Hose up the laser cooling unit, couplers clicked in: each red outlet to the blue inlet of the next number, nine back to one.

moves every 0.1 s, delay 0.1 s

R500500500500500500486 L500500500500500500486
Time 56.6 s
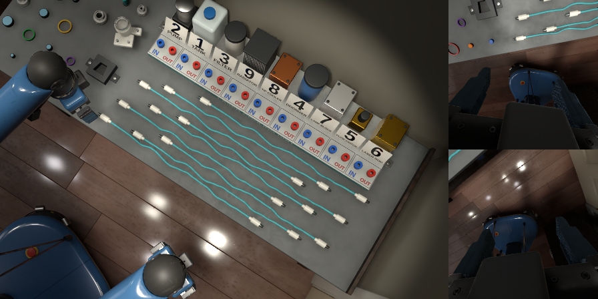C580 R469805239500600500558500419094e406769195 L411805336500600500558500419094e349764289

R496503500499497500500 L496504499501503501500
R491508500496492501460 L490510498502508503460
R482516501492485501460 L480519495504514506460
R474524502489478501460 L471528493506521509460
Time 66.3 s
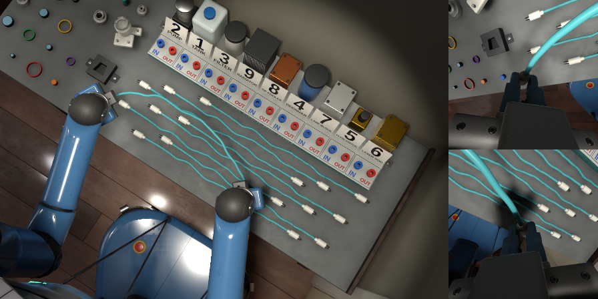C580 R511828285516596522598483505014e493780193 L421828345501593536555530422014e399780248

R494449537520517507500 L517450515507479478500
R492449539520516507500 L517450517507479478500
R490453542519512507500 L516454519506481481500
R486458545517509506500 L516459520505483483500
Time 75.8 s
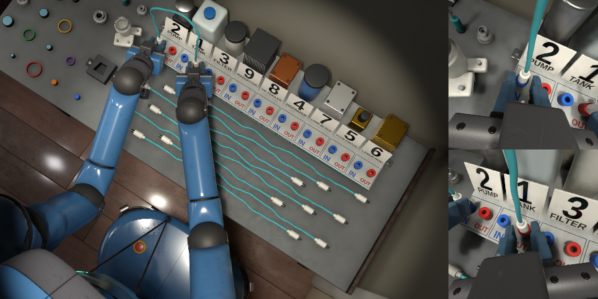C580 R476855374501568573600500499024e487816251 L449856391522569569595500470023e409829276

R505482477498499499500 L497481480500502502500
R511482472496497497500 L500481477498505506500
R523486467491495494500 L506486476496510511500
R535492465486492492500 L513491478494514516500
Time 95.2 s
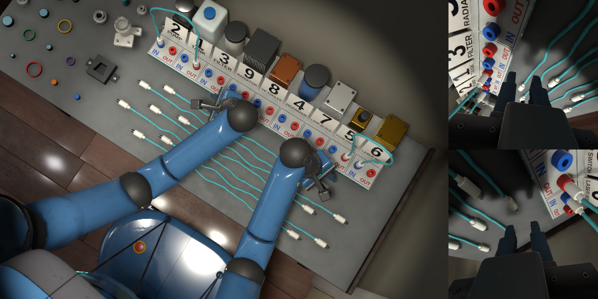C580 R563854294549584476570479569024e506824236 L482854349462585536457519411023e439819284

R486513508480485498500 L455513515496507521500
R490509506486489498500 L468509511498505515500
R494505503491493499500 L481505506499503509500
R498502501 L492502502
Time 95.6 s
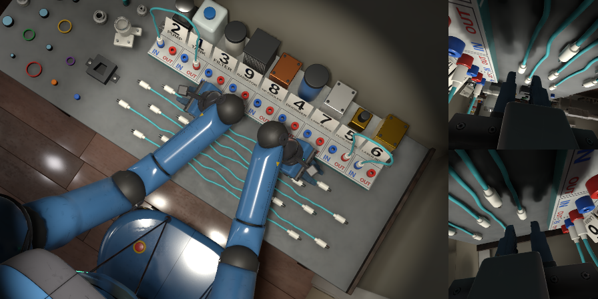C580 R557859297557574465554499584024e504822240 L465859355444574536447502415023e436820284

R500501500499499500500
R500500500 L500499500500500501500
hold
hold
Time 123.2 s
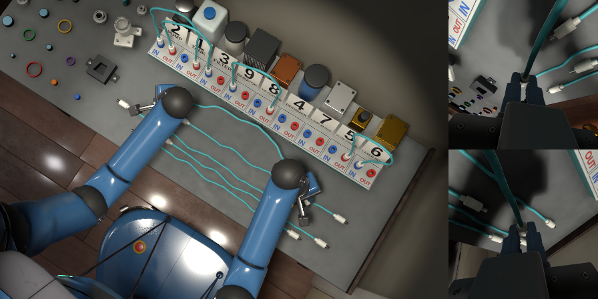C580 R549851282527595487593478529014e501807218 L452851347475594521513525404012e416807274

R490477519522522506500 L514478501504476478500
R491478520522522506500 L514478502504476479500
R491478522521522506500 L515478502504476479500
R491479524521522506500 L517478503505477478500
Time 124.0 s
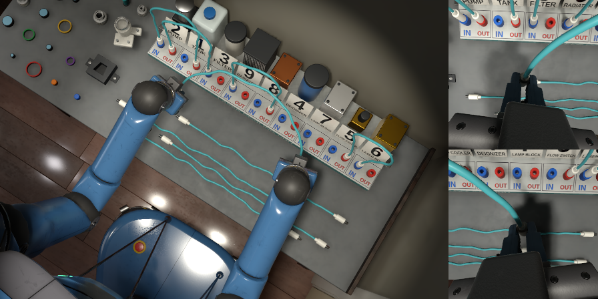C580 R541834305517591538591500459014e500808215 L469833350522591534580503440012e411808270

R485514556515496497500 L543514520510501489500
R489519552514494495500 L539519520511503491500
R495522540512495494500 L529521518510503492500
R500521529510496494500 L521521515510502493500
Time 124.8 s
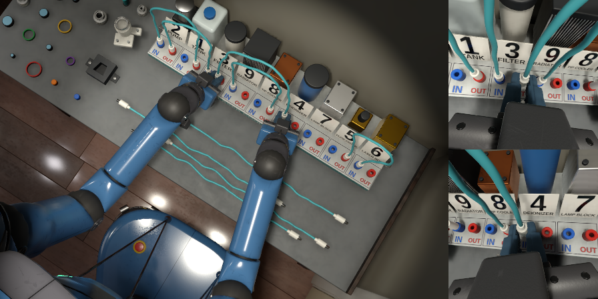C580 R536848337524570568594501466014e499807221 L492848365543571556579499439012e414807272

hold
R500501500 L500501500501500500500
hold
L500500500
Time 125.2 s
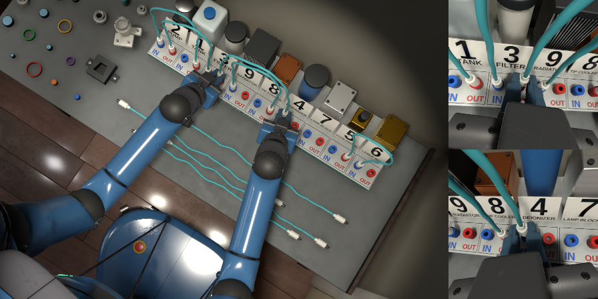C580 R537850339525567570594500466014e499807221 L493850366545568558579500439012e414807272

R500501499 L500501500
R501507499 L500506501
R501512498 L500511501
R500512498 L500511500
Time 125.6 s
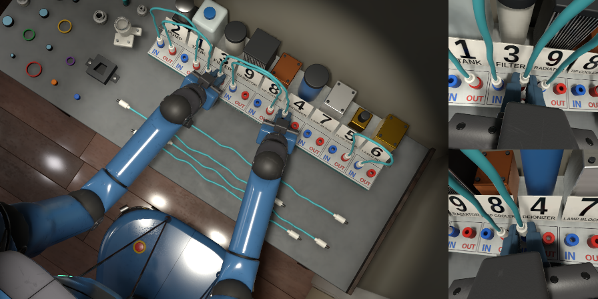C580 R537852338525567569594500466014e499807221 L493852366545569558579500439012e415807272

R499510499 L500510499
R499511500 L500510499
R500511500499500500500 L500512500499500501500
R500514499 L500514500
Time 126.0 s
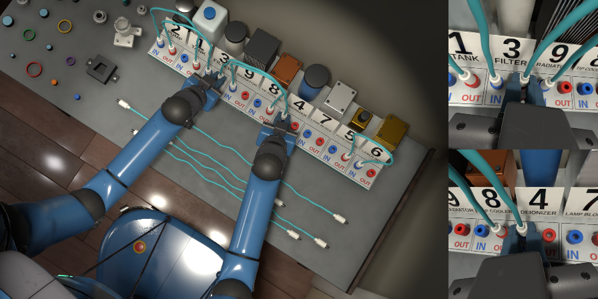C580 R537857338525567570594500466014e500807221 L493856366545568558579500439012e415807272

R500519499497500501500 L500519500498500501500
R500523499 L500524500497500502500
R501528499495500502500 L500529500495500503500
R501528499494500503500 L499530500
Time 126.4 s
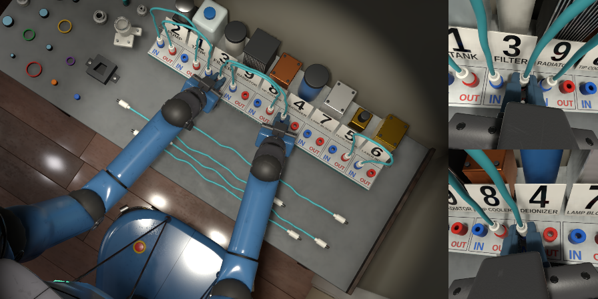C580 R537859338526566571594500466014e500806223 L493858366545567559579500439012e416806273

L499529500
R500520499494500502500 L499520499495500504500
R501513499496500502500 L499512499496500503500
R501505499497500501500 L500504500497500502500
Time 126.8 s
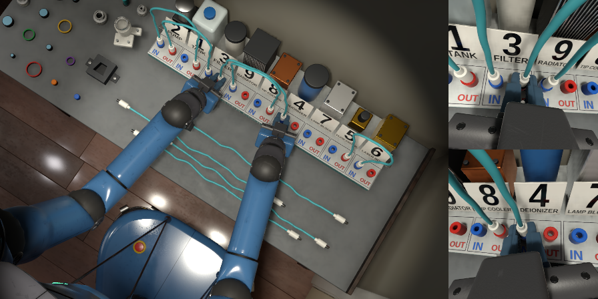C580 R537859338526566571594500466014e500807222 L493859366546567559579500439012e415807273

R501498499498500501500 L500497500
R501497499499500500500 L500496500499500501500
R501497499500500500500
hold
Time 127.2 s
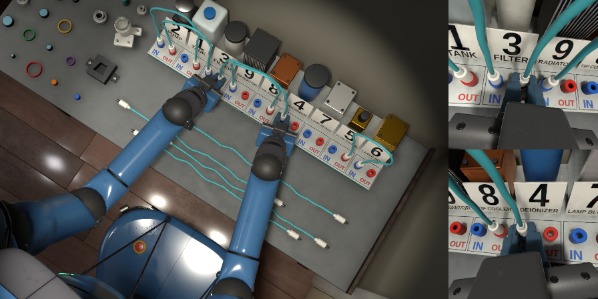C580 R537859338525567570594500466014e500807221 L493859366544569557579500439012e415807272

hold
R500498499500500500510 L500497500501500499511
R500499499500500500509 L500498500
R500500499 L500499500501500500500
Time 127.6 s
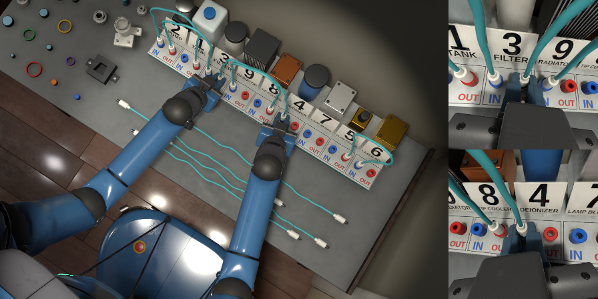C580 R537859338525567570594500467014e500807221 L493859366545569557579500439012e415807273

hold
R500500498 L499501498
R500499498 L498500498
R499497497 L497498497
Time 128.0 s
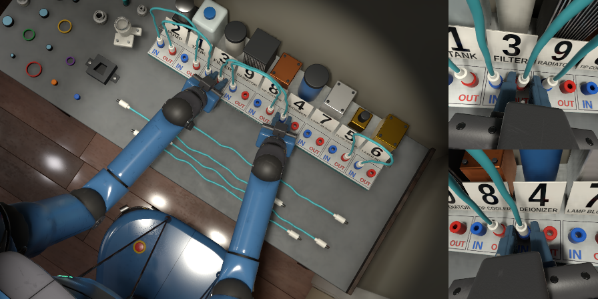C580 R537859338525567570594500466023e499807221 L493858366545568558579500439023e415807272

R498494494 L496495495
R496490489 L493490491
R495485485 L491484487
R495481478497498499500 L488481482499502503500
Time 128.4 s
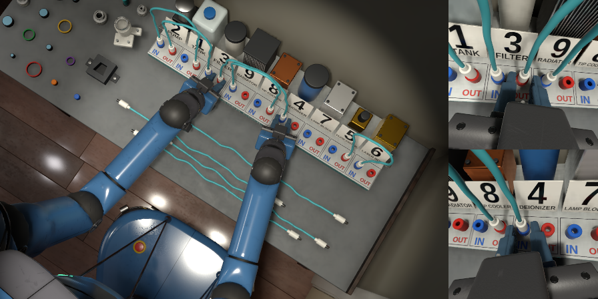C580 R536855334525567570594500466023e498808216 L491855363544568558579500439023e411808268

R497480472493495497500 L486479479499505507500
R504485468486490494500 L487484478498511515500
R511491466479486492500 L490492479496515523500
R516496468475484492500 L493497483495517526500
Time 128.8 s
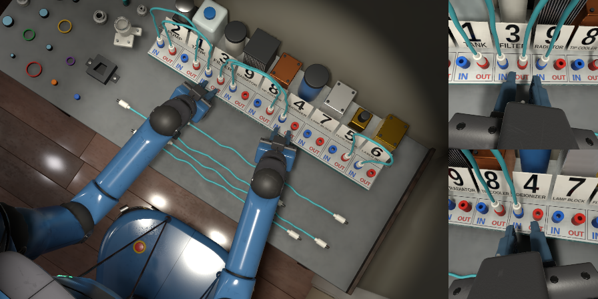C580 R536848322522576561597490478023e497809210 L485847354539577551571511430023e409809265

R518500470474484492500 L494500485495518527500
R519502471474484491500 L495501486495518527500
R519501471474483491500 L494502487495518527500
R519501471474483491500 L494502487495518526500
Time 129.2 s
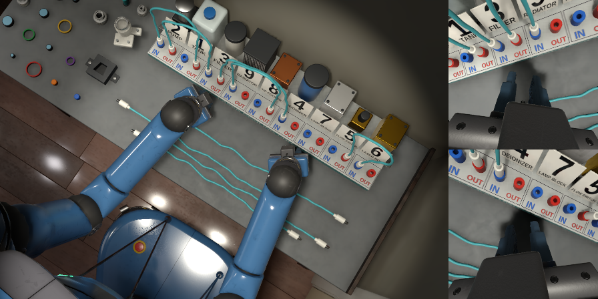C580 R543848308521591535596474509023e500808216 L482847347517591538541528413023e417807271

R520502471474484491500 L494502487495518526500
R521505471474484491500 L494504487496518527500
R521506471475484491500 L494506488496518527500
R521508471475484491500 L494508488495517526500
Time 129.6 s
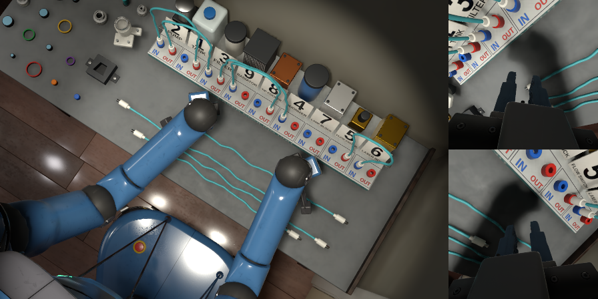C580 R552849296529596504586472543023e503807221 L480849341488594531503531405023e425804275

R520509472475484491500 L494510488495517526500
R520512472475484491500 L494513489496518526500
R520515473475484491500 L495514489496517525500
R519515475477485492500 L495514490496516524500
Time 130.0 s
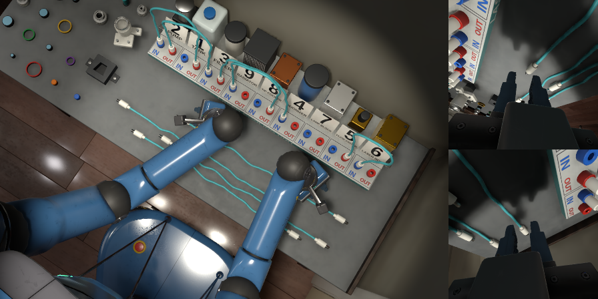C580 R561854283544587478569483571023e503806223 L477854337460586531468519407023e434801276

R517513478479486493500 L495513492496514522500
R512509484485490494500 L497510494497510515500
R507506491491494496500 L499506496498506509500
R503502496 L499502498499503504500
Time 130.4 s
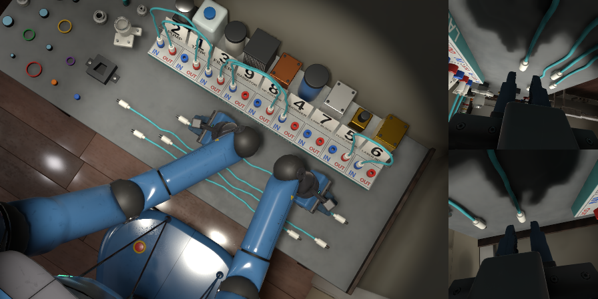C580 R568859275557575465554498584023e503806222 L476859333443574536448502415023e440798276

hold
R500500499500500500500
hold
R501501499 L498501501
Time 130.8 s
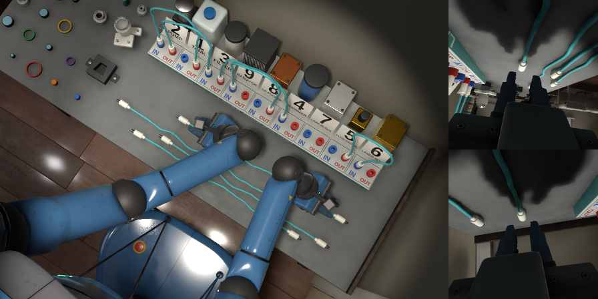C580 R568860274558574465552500585023e503806222 L475859333442573537447500415023e440798276

R506506495500501500500 L491507506500501500500
R512512490 L484512512
R516514488 L482514513
R516513489 L483514511
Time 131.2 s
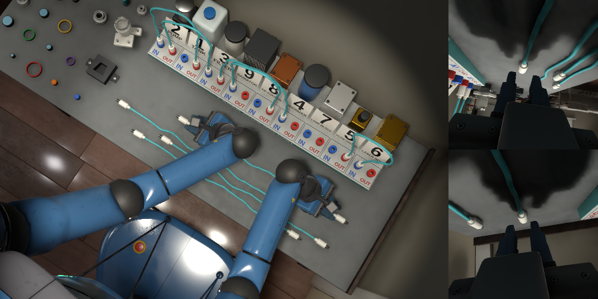C580 R572863271557574464553500585023e504806222 L471863336443573537446500416023e437800277

R512511493 L488512508
R507510496 L494510505
R503508498 L497508502
R500506499500501500477 L499507500500500500477
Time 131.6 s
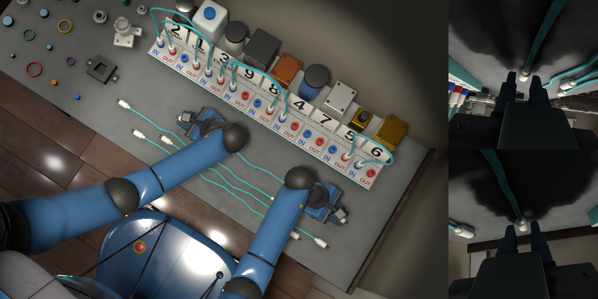C580 R576868269557574464553500585023e505806222 L466868340443573537446500416023e436800278

R499504500
hold
hold
hold
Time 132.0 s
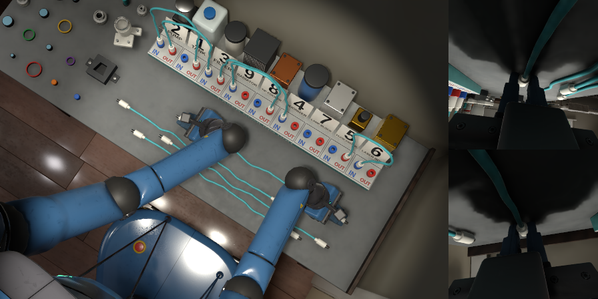C580 R576869269557573463554500584013e505806222 L466870339443573537446500416014e436800278

hold
hold
hold
R500496500504504501500 L500496500501497496500
R499490500509509501500 L501490499501492491500
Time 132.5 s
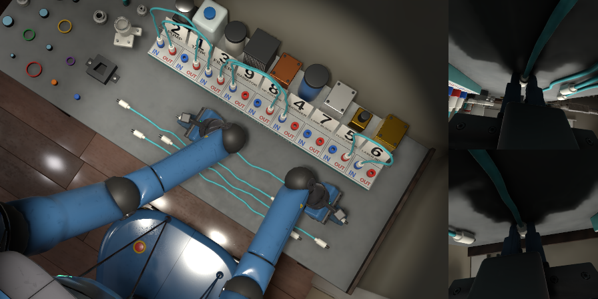C580 R576869269556575464556498583012e505806222 L466869340444574536447502415012e435800278

R498481501515516501500 L502482497501486486500
R497476501519522502500 L504477496501481481500
R498475503521524503500 L509476495501479479500
R500476505522524503500 L515476494501479479500
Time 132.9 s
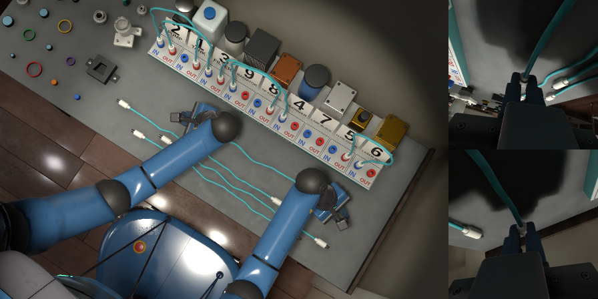C580 R575860269544585471578481560012e506807220 L469860338458587525473514405012e429803277

R501477507522524503500 L520478493500479479500
R502479507522524503500 L524479492500479479500
R502479508521525502500 L526478492501479478500
R502478508521525502500 L526478492501479478500
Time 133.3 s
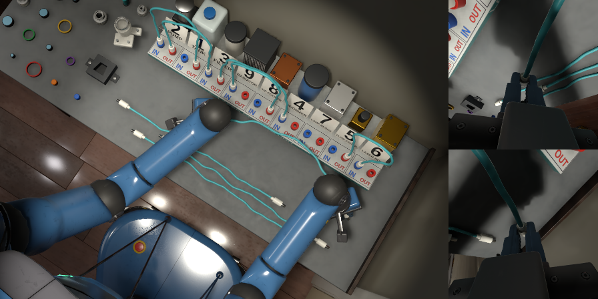C580 R576850273532594487594471519012e508807219 L479850335482597516510518402012e427803277

R502478508522524503500 L527479492501479478500
R503478509522524503500 L528479492501479478500
R504478510522524502500 L529478491501479478500
R505479510522524502500 L531478492501479478500
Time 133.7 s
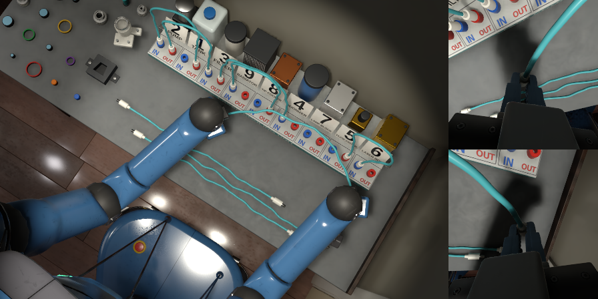C580 R577840277527596508593475474012e508807217 L491841331509598516546510412012e425805275

R507480511523524502500 L536479492501481478500
R509482514522523501500 L542482492501484478500
R511490516519519499500 L552490491502491480500
R514498518516515497500 L560497491504498484500
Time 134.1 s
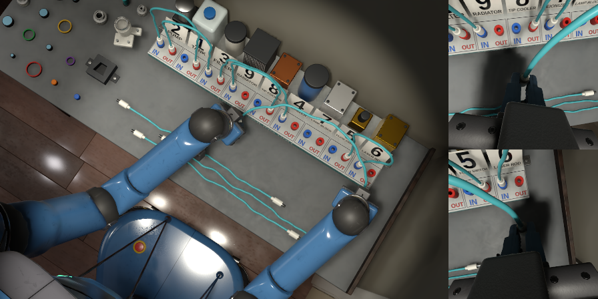C580 R581833283532590528579491439012e508807214 L510833328535591523566494425012e426805273

R516505520512510495500 L563505491505504488500
R516511520509506494500 L562510492506508491500
R516514519508504494500 L557514495507509492500
R516515518507503493500 L550516497508508493500
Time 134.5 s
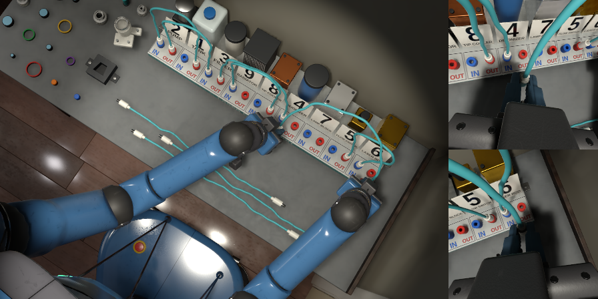C580 R588838291543582538571496429012e508807215 L537837324550582527558491419012e436801274

R515517516508502493500 L539518500508506493500
R513519514509501494500 L529519504509504494500
R513520513508500494500 L520520508509502494500
R512519512508500494500 L515520509509501495500
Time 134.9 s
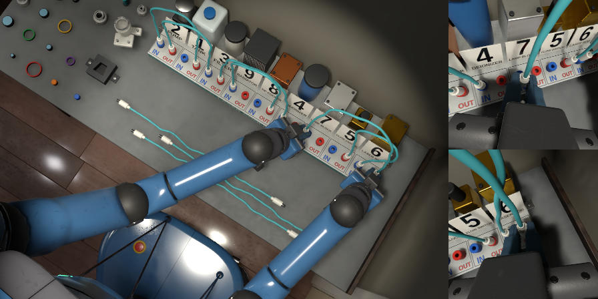C580 R595846298551573546569498427012e508807215 L551845326560573533552496415012e443798275

R508515508506500496500 L510516506507500497500
R504509504503499498500 L506509503504500498500
R502504502 L502504502502501499500
R500501500500500499500
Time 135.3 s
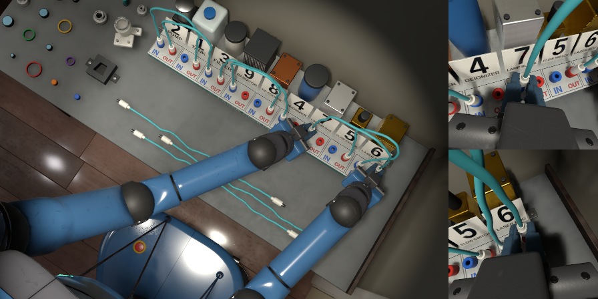C580 R597850301553568551569500428012e509807215 L554850328563568538552500414012e445796275

hold
hold
hold
hold
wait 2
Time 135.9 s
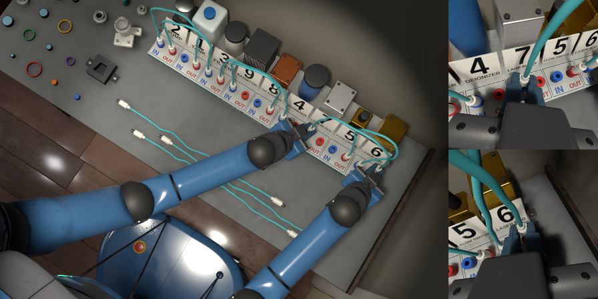C580 R597850300554568550569500427012e508807215 L554850328563568538552500414012e445796275

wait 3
R499506498 L499506499
R498512497 L498512498
R498513498 L498512498
R499510499 L499510499
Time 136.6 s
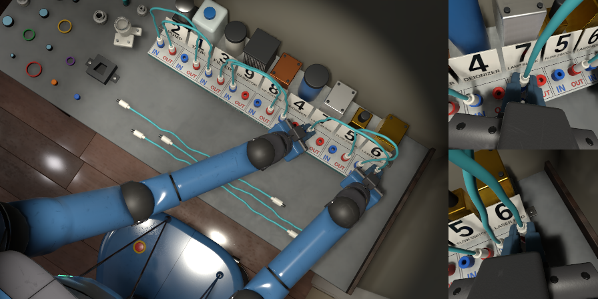C580 R597854300554568550569500427012e508807215 L553853327563568537552500414012e445796275

R500510499 L500510500
R500512500500500501500 L500511500500500501500
R500515500499500502500 L499514500
R500521500498500502500 L499520500499499502500
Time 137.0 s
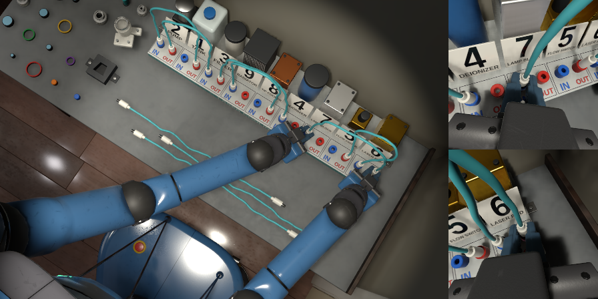C580 R597857300554567551569500427013e509807215 L553857327563568538552500414012e446795276

R500525500497500503500 L500525500497500504500
R500530500 L499529500
R500533500 L499531500496500505500
R500530500495500506500
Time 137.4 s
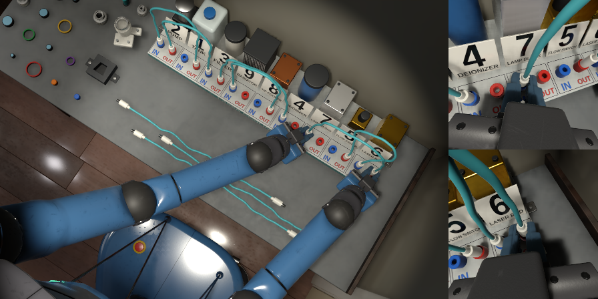C580 R597859300556565552568499427014e509806216 L553859327564566539552500414012e449793277

R500521500495500506500 L499520499497500506500
R500513500496500505500 L499512500498500504500
R500505500497500503500 L499504500498500503500
R500498500498500502500 L499497500499500501500
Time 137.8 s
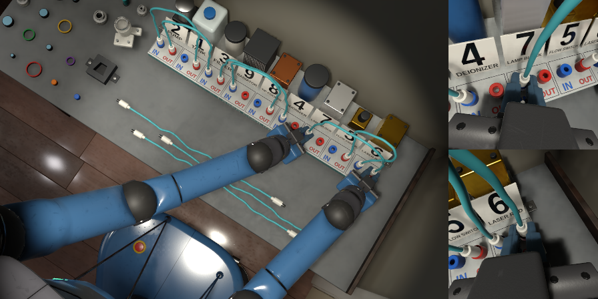C580 R597859300555566551568500427014e508807215 L554859327563567538552500415012e446796275

R500497500499500501500 L499496500
hold
R500496500
hold
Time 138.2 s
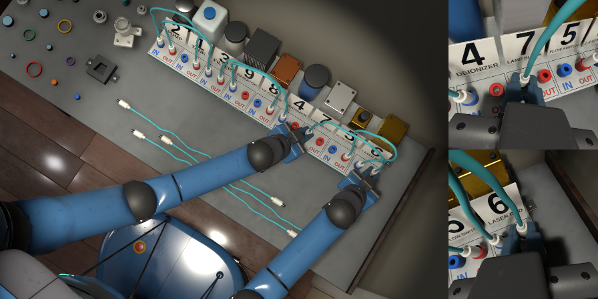C580 R597859300554567551569500427014e508807215 L553859327563568538552500415012e446796275

R500497500500500500510 L499496499501500500511
R500498500 L499497499
R500499500 L499498499500500500500
R499502499 L499500499
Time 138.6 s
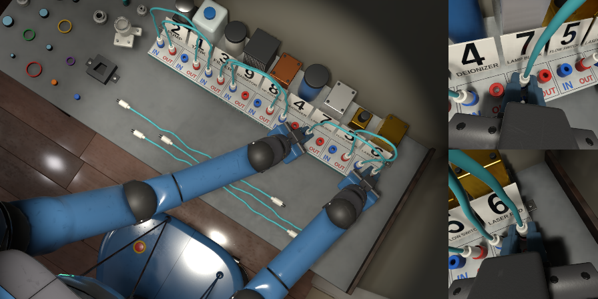C580 R597858300554567551569500427024e508807215 L554858327563568538552500415023e446795275

L500502500
R499501499 L500501500
R499499499 L498500500
R497497497 L496497498
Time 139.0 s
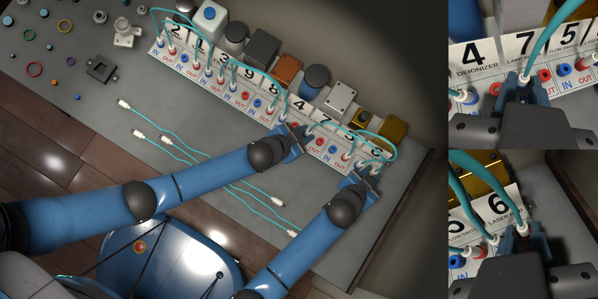C580 R597859300554567551569500427024e508807215 L553859327562568538552500415023e446796275

R495494495 L494493497
R492489492 L490489494
R488484490500499500500 L486485492
R482482487498498500500 L479482491500501502500
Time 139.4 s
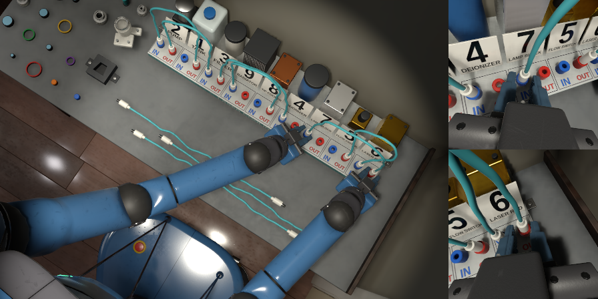C580 R594855297554567551569500427024e504808211 L550855325562568538552500415023e440799272

R478481486494496499500 L471481492500503505500
R473485489488491499500 L461486497501506510500
R469490492483486498500 L452492502501509516500
R466495494478482498500 L447496506500511521500
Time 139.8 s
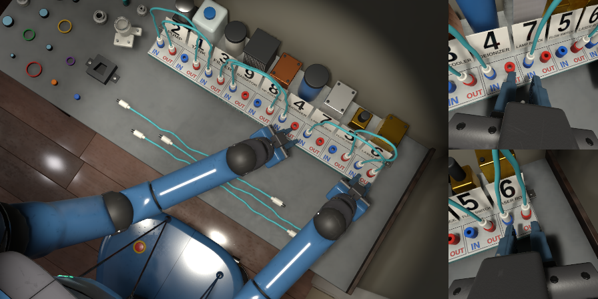C580 R584848291550573547576490435024e498809206 L535848323557575535546506411023e428804269

R466498496475480498500 L444499509500512523500
R467501497474480498500 L444501510500512524500
R467501498474480497500 L444502511500512525500
R467501498474480497500 L444502512501512525500
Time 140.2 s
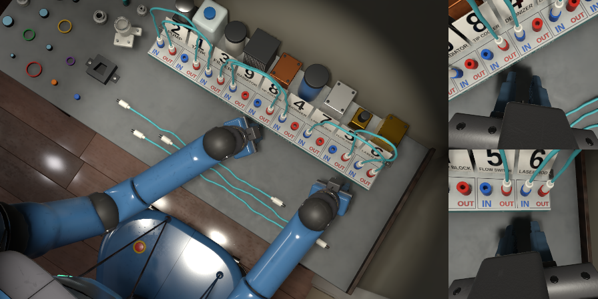C580 R569847289541586531589469468024e498809208 L511847326534590527525519405023e423806270

R468501497474480498500 L443502512501512525500
R469503497475480498500 L443503513500512525500
R469504497475480498500 L443504513500512525500
R469505497474480498500 L444505513500512525500
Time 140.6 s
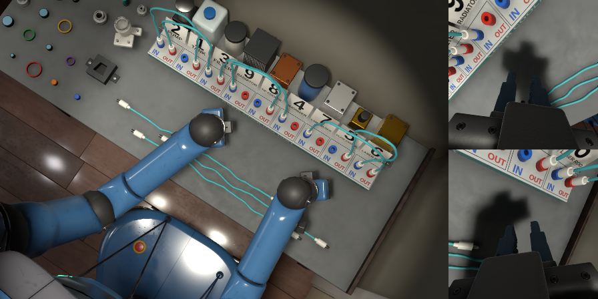C580 R555848288539592509591460510024e499809212 L487848331504597524499524403023e420806271

R469506497474480498500 L444507513500512525500
R470508498475480498500 L443509513501513525500
R470511497475480498500 L443510513501513524500
R470513497475480497500 L444513514501512525500
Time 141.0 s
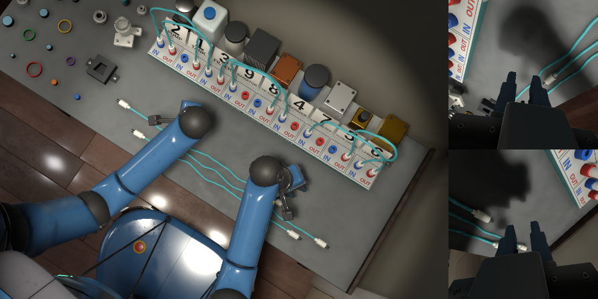C580 R541851287544589486580469551024e497808219 L462851337474593526473519406023e416807270

R471515497475481497500 L444515514501512525500
R473514498477482498500 L448514513500512523500
R476513499479484499500 L454513512500510520500
R483509499485488499500 L467509509501508515500
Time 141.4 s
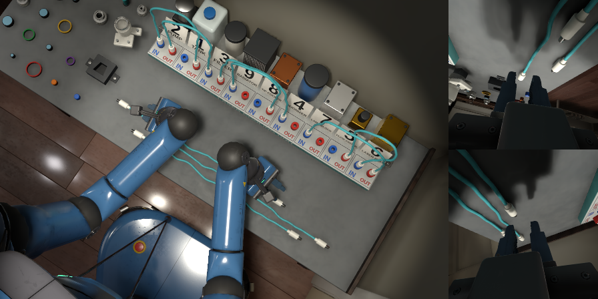C580 R529857286554578469560490579024e494806225 L439857342450580533452506412023e411808267

R490505499491493499500 L480506505501505510500
R496502499496497500500 L491502502
R499501500
hold
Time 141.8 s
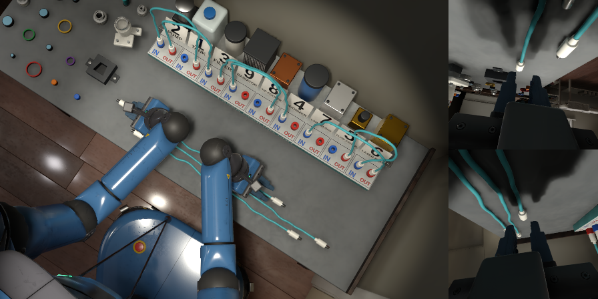C580 R525860286558573465552500585024e493805227 L432859344443573537447501415023e410809266

hold
R507506496500501500500 L493507509500501500500
R514512492500502500500 L486513516
R517515489 L484514515500501500500
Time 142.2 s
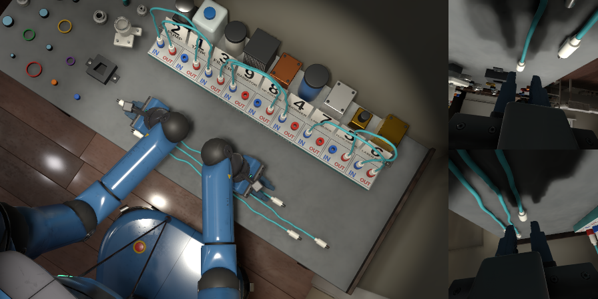C580 R527861285558573464553500585024e494806227 L430862347443573537446501416023e410808266

R516514489 L485513512
R512511492 L488512507
R507509496 L493510504
R502509498 L497508502
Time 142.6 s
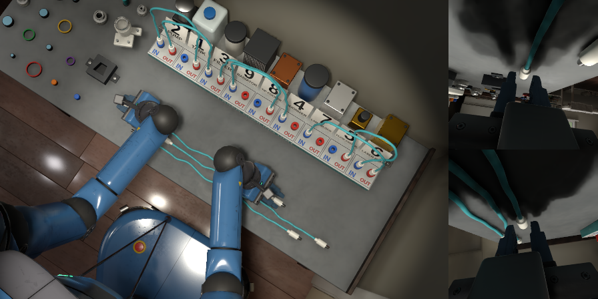C580 R533867281557573463554500584024e495806224 L424867351443573537446501416023e409808267

R500507500500500500477 L500507501500500500477
R500504500
hold
hold
